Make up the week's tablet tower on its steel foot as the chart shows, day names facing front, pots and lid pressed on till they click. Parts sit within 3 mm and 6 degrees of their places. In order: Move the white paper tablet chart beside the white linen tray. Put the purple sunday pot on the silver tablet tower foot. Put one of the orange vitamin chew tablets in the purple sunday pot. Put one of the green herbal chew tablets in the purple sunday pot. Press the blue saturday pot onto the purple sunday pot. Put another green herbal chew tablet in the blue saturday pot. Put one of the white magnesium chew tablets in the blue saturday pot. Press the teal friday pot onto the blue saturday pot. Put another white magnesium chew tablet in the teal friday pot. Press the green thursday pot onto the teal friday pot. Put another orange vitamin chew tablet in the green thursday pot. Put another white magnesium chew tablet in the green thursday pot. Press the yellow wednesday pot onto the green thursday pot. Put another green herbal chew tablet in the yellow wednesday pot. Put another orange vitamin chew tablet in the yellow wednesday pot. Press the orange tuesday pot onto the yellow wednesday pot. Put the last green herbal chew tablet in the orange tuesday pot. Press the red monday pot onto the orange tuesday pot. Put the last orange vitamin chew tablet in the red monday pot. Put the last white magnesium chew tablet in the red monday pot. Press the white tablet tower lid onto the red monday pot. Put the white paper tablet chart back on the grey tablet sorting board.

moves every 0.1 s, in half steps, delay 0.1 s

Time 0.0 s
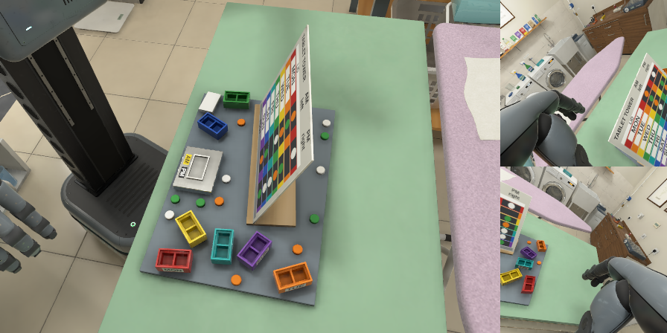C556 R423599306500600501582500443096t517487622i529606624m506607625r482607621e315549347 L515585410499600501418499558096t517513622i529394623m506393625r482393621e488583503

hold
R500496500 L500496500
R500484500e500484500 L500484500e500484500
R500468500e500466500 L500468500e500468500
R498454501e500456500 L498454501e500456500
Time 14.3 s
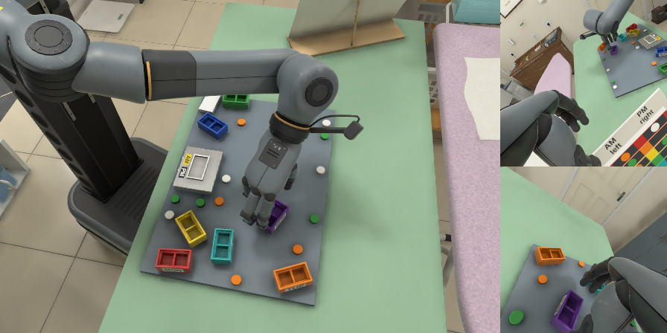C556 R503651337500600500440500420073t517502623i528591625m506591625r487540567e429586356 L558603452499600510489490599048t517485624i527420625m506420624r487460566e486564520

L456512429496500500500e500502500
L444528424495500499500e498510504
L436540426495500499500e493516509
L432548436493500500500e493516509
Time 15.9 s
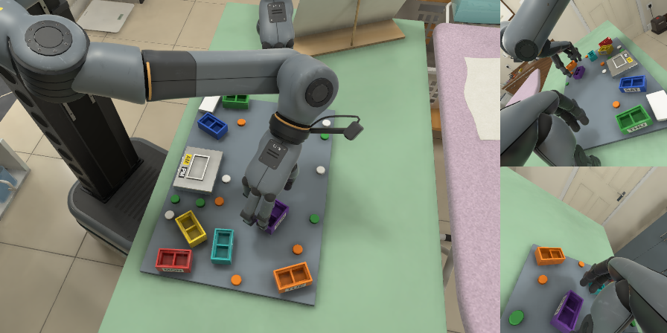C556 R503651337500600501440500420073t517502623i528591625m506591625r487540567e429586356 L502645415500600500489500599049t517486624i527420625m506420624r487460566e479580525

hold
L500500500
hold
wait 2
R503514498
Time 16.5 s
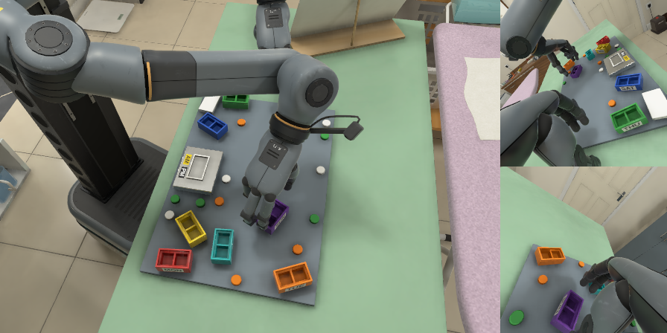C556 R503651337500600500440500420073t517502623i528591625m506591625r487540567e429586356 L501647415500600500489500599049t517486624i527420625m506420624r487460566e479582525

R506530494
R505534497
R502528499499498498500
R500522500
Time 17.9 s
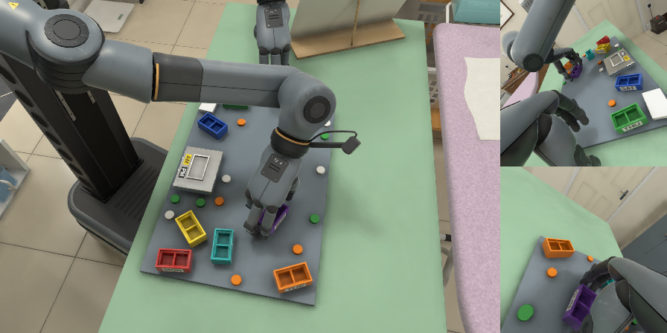C556 R504660336500600500441500419070t517503623i528590625m506590625r487540567e431588363 L501647415500600500489500599049t517486624i527420625m506420624r487460566e479582525

Rt500506500i500495500m500495500
Rt500505500i500495500m500495500
Rt500505500i500495500m500495500
Rt500501500i500499500m500499500
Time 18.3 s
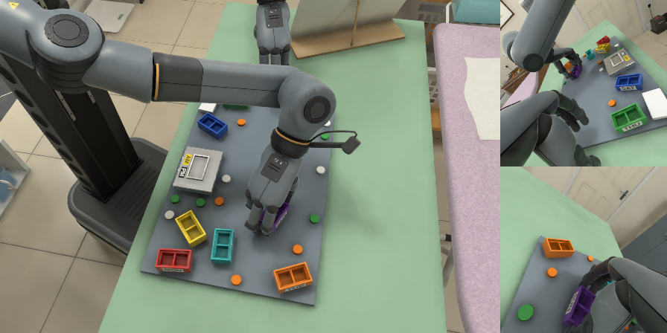C556 R504660336500600500441500419056t517511623i527583625m506584625r487540567e431588363 L501647415500600500489500599049t517486624i527420625m506420624r487460566e479582525

Rt501516499i500494500m500494499r500500498
Rt502530495i499487499m500487497r500500497
Rt503540490i499481497m500481495r500500497
R500496500t503538490i498480497r500500497
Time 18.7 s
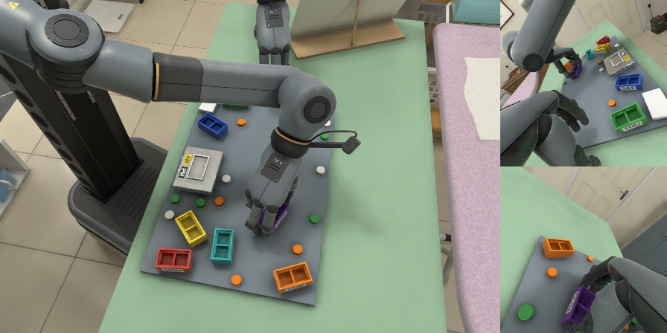C556 R504660336500600500441500419052t517514624i527582625m506583625r487540565e431588363 L501647415500600500489500599049t517486624i527420625m506420624r487460566e479582525

R498490501t504539489i498478497m500479495r500500497
R495482503r500500497
R489478509500498500500i498479496r500500497e485492458
R486478511500486500500
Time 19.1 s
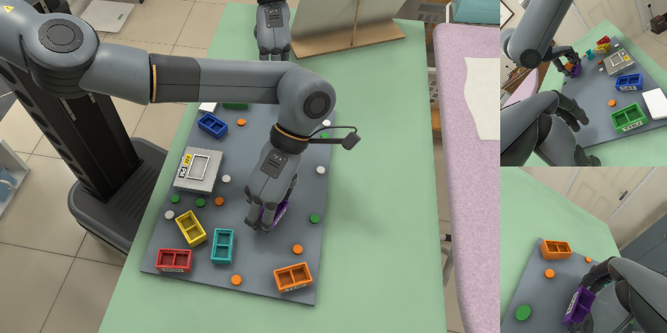C556 R503657337500600500441500419051t516514624i527582625m506582625r487540561e430588360 L501647416500600500489500599049t517486624i527420625m506420624r487460566e479582525

R482480513500466500500r500501497
R480484514500452500500
R482486513500444500500
R485490514501442502500t505540488r500501499
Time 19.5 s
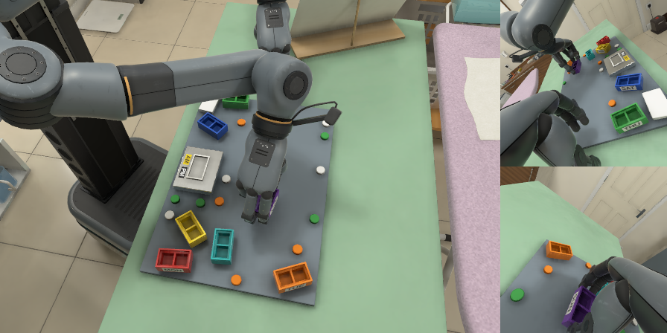C556 R499653340501600500466500406051t516514624i527581625m506582625r487541558e422588346 L501647415500600500489500599049t517486624i527420625m506420624r487460566e479582525

R485492514501442502500e455486447
R485494514500444500500e457480451
R484492512500444500500
R484492512500442500500
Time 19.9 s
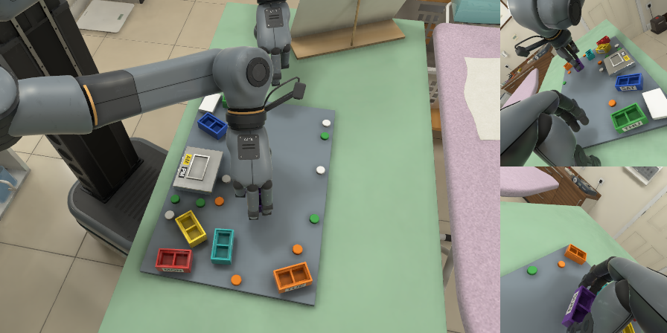C556 R496651343501600500509500400051t516514624i527581625m506582625r487542557e412585334 L501647415500600500489500599049t517486624i527420625m506420624r487460566e479582525

R484494512500442500500
R485494514500444500500
R485494514501444502500e455474466
R484494512501442502500e456470468
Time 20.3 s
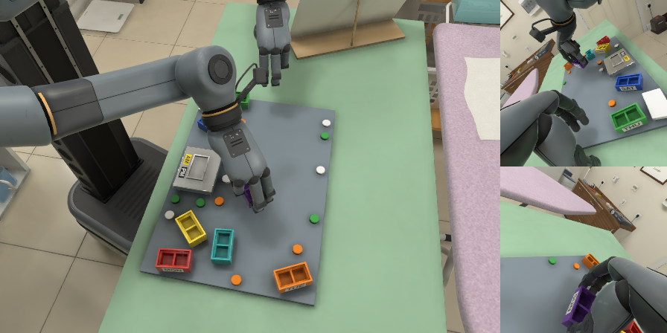C556 R492650346500600500550499413051t516514624i527581625m506582625r487542557e402581326 L501647415500600500489500599049t517486624i527420625m506420624r487460566e479582525

R484494512500442500500e453474472
R485494514502444499500e456478477
R484496512502444499500e457474479
R484496512500442500500
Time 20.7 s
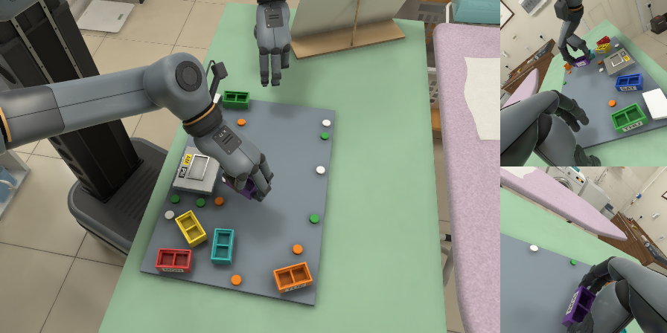C556 R489649349500600500582500443051t516514624i527581625m506582625r487542557e392575320 L501647415500600500489500599049t517486624i527420625m506420624r487460566e479582525

R483496515501442502500
R485496514501442502500
R484496512500442500500
R484496512500444500500
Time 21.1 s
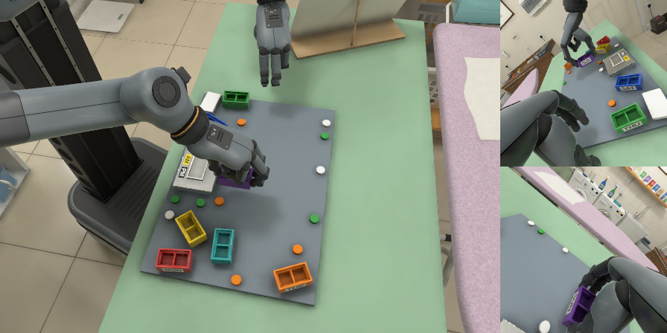C556 R485648352500600499599500484051t516514624i527581625m506582625r487542557e385570317 L501647415500600500489500599049t517486624i527420625m506420624r487460566e479582525

R485496514503444501500e492458495
R485496514501442502500t506540488r500501499e503446498
R483496515501442502500e518436503 Le500502500
R484498516501446502500e528430509
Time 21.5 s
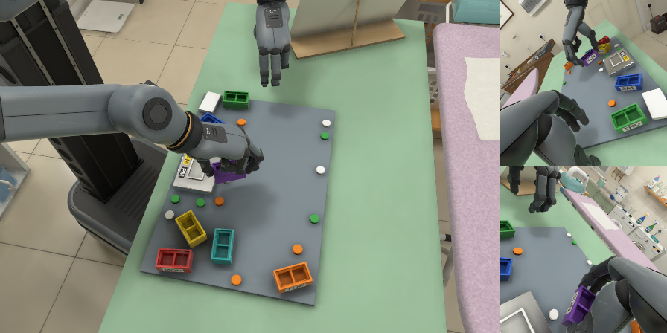C556 R481648355500600500596500527051t517514624i527582625m506582625r486543557e383561315 L501647415500600500489500599049t517486624i527420625m506420624r487460566e479582525

R488496512500450500500e540432516
R487498510498454501500e529454513
R486498511499454503500e508502502
R485498514501450502500e497534495
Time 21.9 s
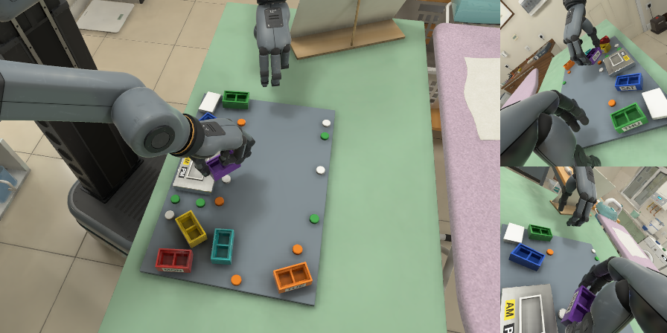C556 R478647357501600499580500560051t518514624i527582625m506582625r486543556e389549318 L501647416500600500489500599049t517486624i527420625m506420624r487460566e479582525

R482498513501446502500
R481498516501444502500
R482498517501442502500
R481500516499440503500
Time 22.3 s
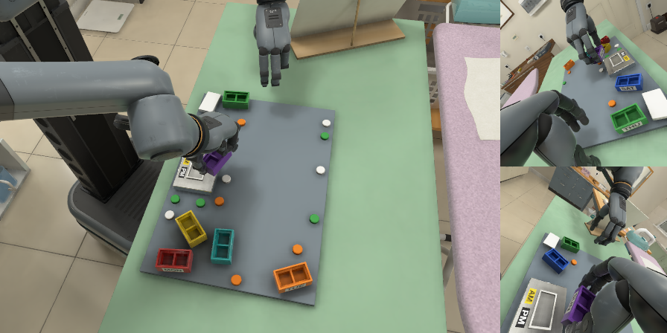C556 R475647360501600500550499586051t518514624i527582625m506582625r486543556e388556317 L501647415500600500489500599049t517486624i527420625m506420624r487460566e479582525

R480502517498450501500
R478506518500468500500
R482504513501482502500
R490502506
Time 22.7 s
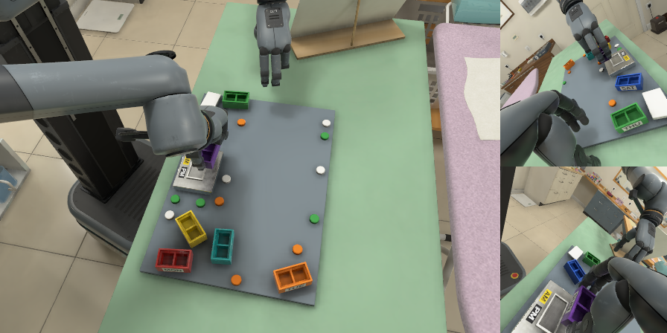C556 R471647364501600500521499598051t518514624i527582625m506582625r486543556e391561318 L501647415500600500489500599049t517486624i527420625m506420624r487460566e479582525

hold
hold
R499500498e502490499
R489502497498500501500e495488496
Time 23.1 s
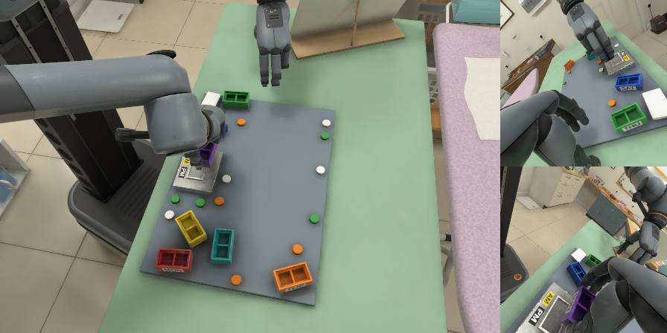C556 R470647364500600501520499598051t518514624i527582625m506582625r486543556e391562318 L501647415500600500489500599049t517486624i527420625m506420624r487460566e479582525

R481506495
R481510495498500501500
R483514494
R488518495
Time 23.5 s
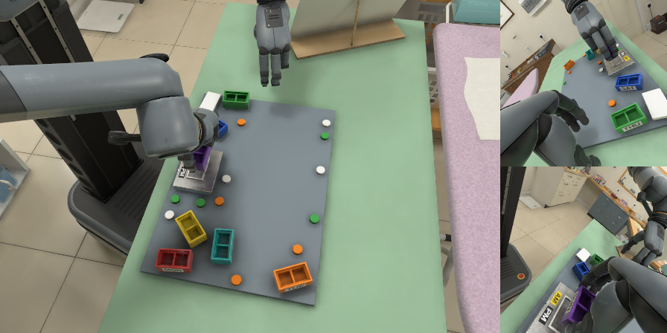C556 R466649363500600499520501598051t518514624i527582625m506582625r486543556e390560317 L501647415500600500489500599049t517486624i527420625m506420624r487460566e479582525

R492520498
R497520499
R500520500t503539488
R500518500
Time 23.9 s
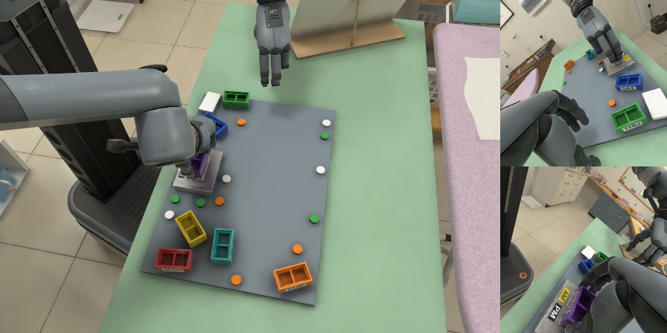C556 R465653363500600499520501598051t518514624i527582625m506582625r486543556e389562317 L501647415500600500489500599049t517486624i527420625m506420624r487460566e479582525

R500516500
R500518500
R500522500
R499528498
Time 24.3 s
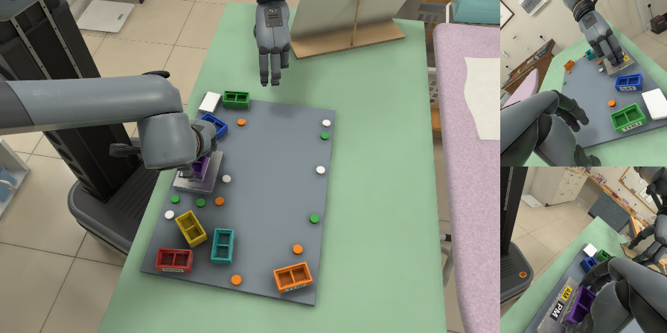C556 R465656363500600499520501598051t517514623i527581624m506582624r486543556e390564317 L501646416500600500489500599049t517486624i527420625m506420624r487460566e479582525

R499530498
R498530497
hold
hold
R499516498499500503500
